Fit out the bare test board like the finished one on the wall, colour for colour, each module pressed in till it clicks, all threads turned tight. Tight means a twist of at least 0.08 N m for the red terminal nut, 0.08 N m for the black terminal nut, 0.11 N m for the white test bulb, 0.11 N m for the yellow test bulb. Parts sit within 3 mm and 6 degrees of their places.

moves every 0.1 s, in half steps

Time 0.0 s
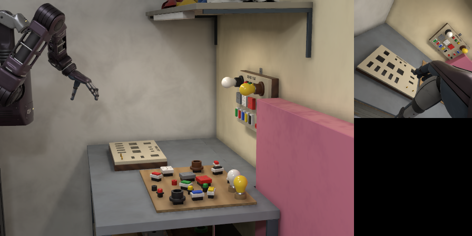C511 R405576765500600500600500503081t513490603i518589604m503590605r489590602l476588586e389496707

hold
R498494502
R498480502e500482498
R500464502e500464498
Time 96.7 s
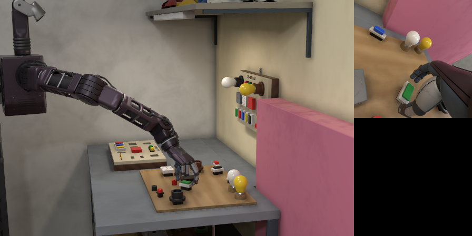C511 R508633661500600500582500443053t513507604i520574606m506572605r491534555l482533550e433553656

R498516502t500505500i500496500m500495500
R498506502t500505500i500496500m500495500
Rt500504500i500496500m500495500
Rt500504500i500496500m500495500
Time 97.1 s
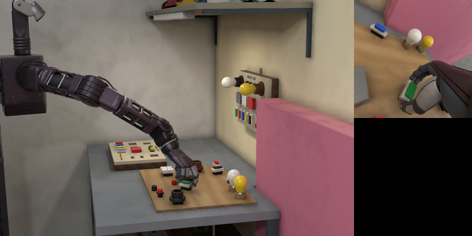C511 R508635661500600500582500443042t513513604i520569606m506566605r491534555l482533550e433555657

Rt500504500i500496500m500495500
Rt500499500i500495500m499500500
Ri500495500
Ri500494500
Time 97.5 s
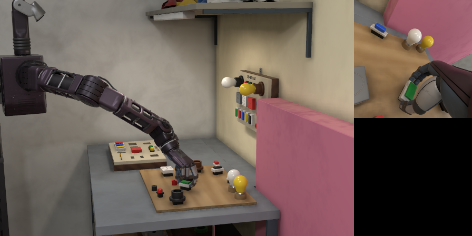C511 R508634661500600500582500443041t513511604i520564606m505566605r491534555l482533550e433555657

R498492500t500505500i500499500m500497500
R498484500t501511499i500498499m500495499r500500498l501500498
R496464503500498500500t501514498i500497499m500494498
R493444509500496500500t501511498r500500498
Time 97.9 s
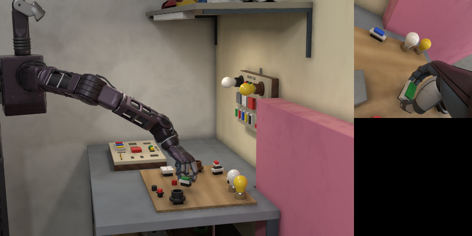C511 R508630661500600500583500444038t513514604i520565605m505564605r491534553l482533548e432553655

R482432529500492500500t500511498i499494499m500494498r500500498l501500498
R471432554500488500500m500494499r500500498
R458454578500486500500t500511499r500500498l500500498
R452478591500486500500
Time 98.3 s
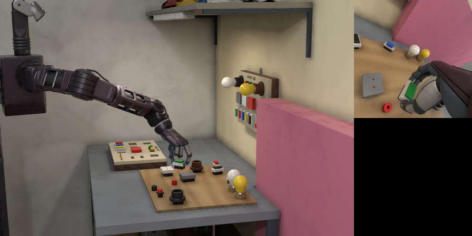C511 R501618673501600500587500451038t513514604i519564605m505564605r492534551l482533546e428549650

R447494598500484502500r500500498l500500498e506492503
R447498600500484502500e512492513
R447500600500484500500e519496518
R447500600500484500500t501511498r500501498l500501499e521498523
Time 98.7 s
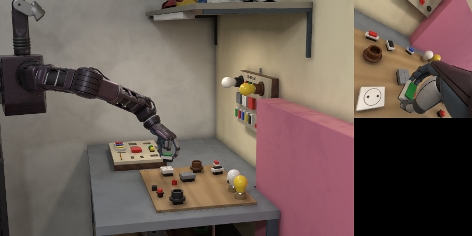C511 R491618694500600500592500461038t513514605i519564605m505564605r492534550l482533545e430548652

R447500600500484502500e526498529
R447500598500486502500e529500536
R445500600500486500500e534500542
R447498598502484500500r500501499l500501499e535500548
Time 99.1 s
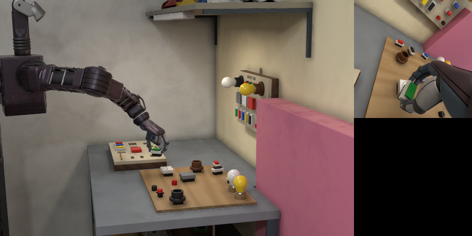C511 R480618714500600500596500471038t513514604i519564605m505564605r492535548l482534544e436548660

R447498600502484502500e536500556
R447498600500484502500
R449498600500484500500
R449500598500484500500
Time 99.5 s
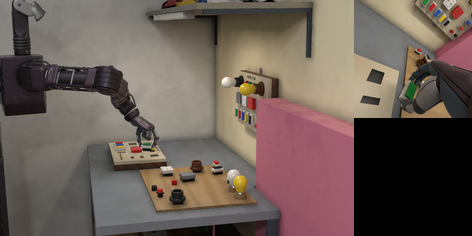C511 R470618735500600500598500482038t513514604i519564605m505564605r492536547l482535543e444548673

R447500598500484500500e536430620
R447498598500484500500e527416638
R447496598500486500500e514440629
R445498598500486502500e502464619
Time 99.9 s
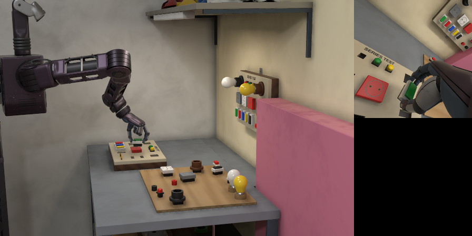C511 R459618755500600500600500493038t513514604i519564605m505564605r492536547l482535543e449536699

R448498596500484500500e493476614
R448498596500484500500e483476613
R447498598500484500500e478486606
R447498598500484500500e478500590
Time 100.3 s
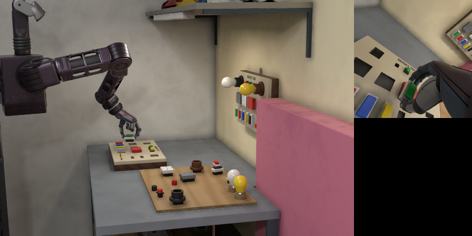C511 R449618775500600500600500504038t513514604i519564605m505564605r492536547l482535543e447532723

R445498598500484500500e475510584
R446498596502486500500e472512578
R450498594502486500500
R453500587500486500500e479536553
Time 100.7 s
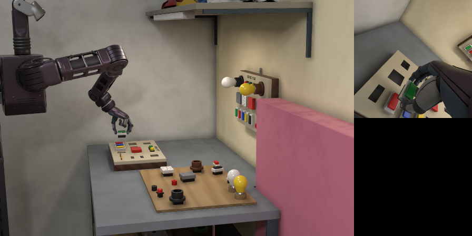C511 R438618795500600500599500515038t513514604i519564605m505564605r492536547l482535543e441534740

R462512566500488500500e490554532
R474524544502492500500e493556523
R487518522502496500500e496536513
hold
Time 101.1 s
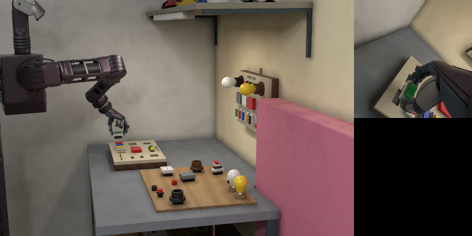C511 R434621803500600500598500520038t513514604i519564605m505564605r492536547l482535543e439544746

hold
hold
hold
hold
R500500498
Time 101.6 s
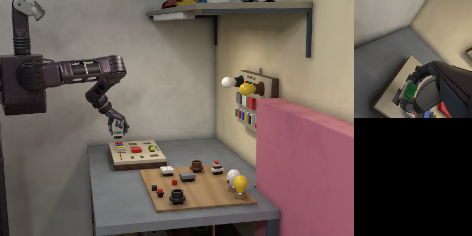C511 R434621803500600500598500520038t513514604i519564605m505564605r492536547l482535543e439544746

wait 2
R498500498
hold
R498500500
R498508502494498499500
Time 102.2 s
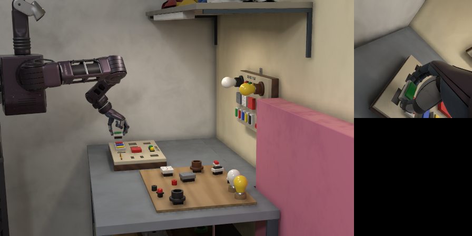C511 R434621802500600500598500520038t513514604i519564605m505564605r492536547l482535543e439544745

R497524506483498496500
R495532507479498495500
R495526507483498496500e482514529
R496516503e488506518
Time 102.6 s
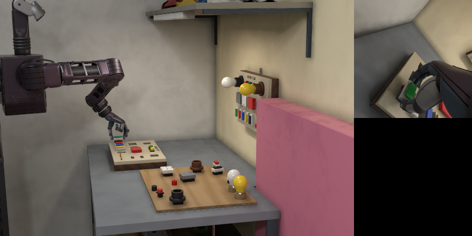C511 R433627803502599488598500521038t513514604i519564605m505564605r492536547l482535543e436547751

R498508500498500498500e493502509
R498504500
R498500502
R498500500508500503500
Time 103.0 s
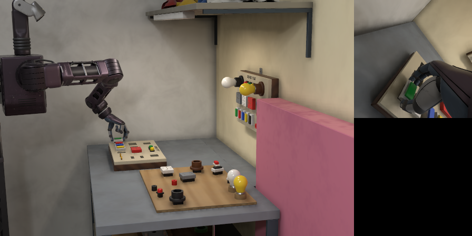C511 R433628803503599487598500521038t513514604i519564605m505564605r492536547l482535543e435548752

R499504494521500505500
R501506490525500505500e529528458
R501510494e521536465
R500510498504500501500e508526485
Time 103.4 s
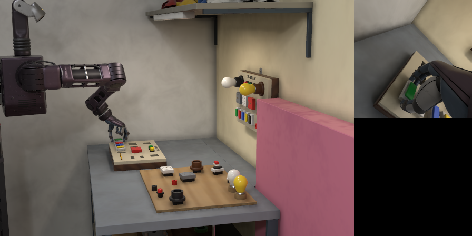C511 R434629802500600500598500521038t513514604i519564605m505564605r492536547l482535543e439552745

Re501510496
hold
hold
hold
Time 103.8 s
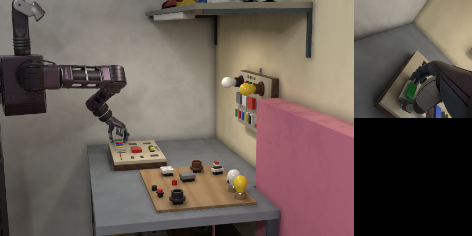C511 R434630803500600500598500521038t513514604i519564605m505564605r492536547l482535543e439553745

R498502500t500506500i500498500m500497500
Rt499500500i500500501m500499500
R498492500500502500500t500498500i500502500m500502500
R498482498t500496500i500504500m500504500
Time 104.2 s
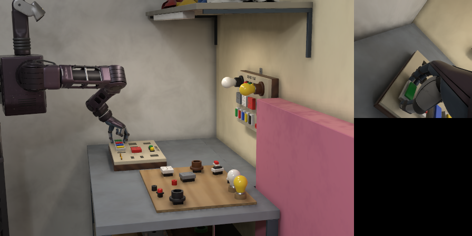C511 R434630803500600500598500521040t513512605i520565606m505565605r492536547l482535543e439553745

R498484498e499484504
Rr500500501l500500501
Rm500501500r500499504l500499503
Rr500499503
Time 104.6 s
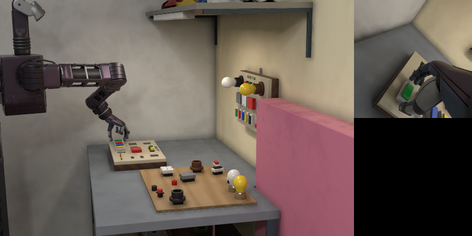C511 R434628802500600500598500520047t513509605i520569606m505568605r492535549l482535544e439551745

Rt500507500i500494500m500494500r500499507l501498506
Rt500502500i500499500m500499500r500499505
Rt500507499i500497499m500497499r500500502l501500502
Rt500504500i500494500m500495500r500500501l500500501
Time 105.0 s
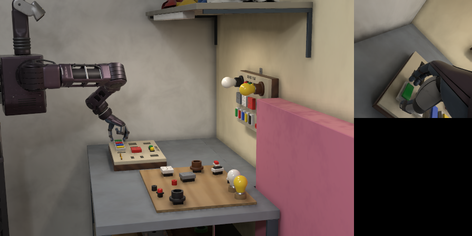C511 R434628802500600500598500520040t513513605i520566605m505566605r492534555l482533550e439551745

Rt500504500i500495500m500495500
Rt500503500i500495500m500496500
Rt500504500i500496500m500496500
Rm501500500
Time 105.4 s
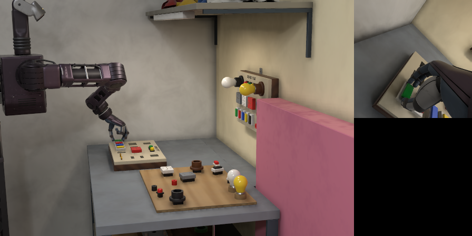C511 R434628802500600500598500520030t513518605i520560606m505561606r492534555l482533550e439551745

Rt500502500i500499500m500499500
Rt500506499i500497499m500496499r500500499l500500499
Rt501510498i500495499m500494498r500500497l501500498
R498506500m500495498
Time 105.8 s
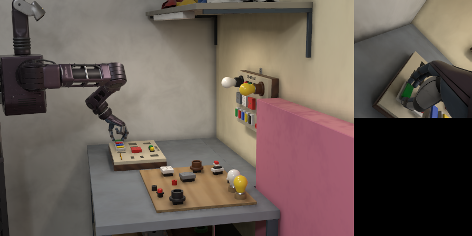C511 R434628802500600500598500520028t513519604i520559605m505559605r492534554l482533549e439551745

R498512498t501511498i499493499m500495499l501500498
R495520497r500500498l501500498
R493530495498500500500r500500498
R494534497r500500498l500500498
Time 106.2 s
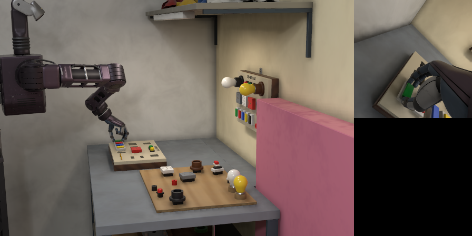C511 R434628802501600501598498520028t513519604i520560606m505560604r492534551l483533546e439552745

R493536495
Rr500500498l500500498
hold
R498524498
R498514500r499501498l500501499
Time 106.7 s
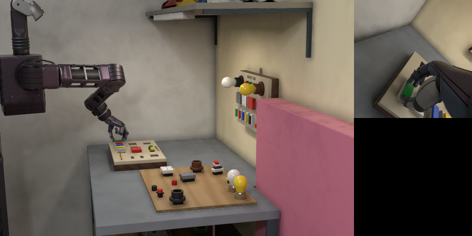C511 R433628802502600501598498520028t513520604i520560606m505560604r492534549l483533544e439552745

R498508500
R498504500
R498504500
R498504500
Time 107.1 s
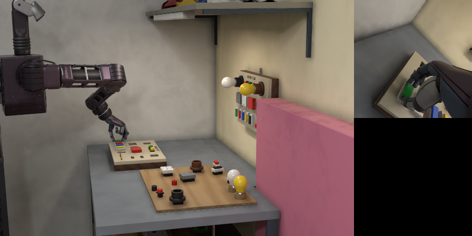C511 R434628802500600500598500520028t513519604i520559606m505559605r491534548l482534544e439552745

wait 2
R498502500t500505499i500497499m500497499
R498500500t500501500i500501500m500499500
R498498500t500498500i500502500m500502500
R498494500502498500500t500496500i500504500m500504500
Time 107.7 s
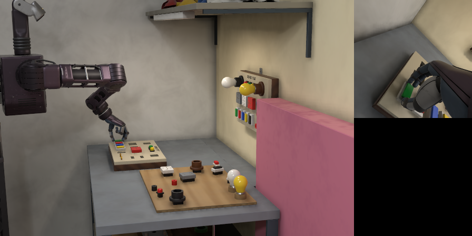C511 R434628802500600500598500520031t513517605i520561606m505561605r491534548l482534544e439552745

R498480498508486497500t500490500i500511500m500511500r500500502l500500501e511476490
R501466494512476496500t500484500i500517500m500516500
R514462468513474494500i500513500r500499504l500499504e526454450
R528468440515480490500l500499503e534460425
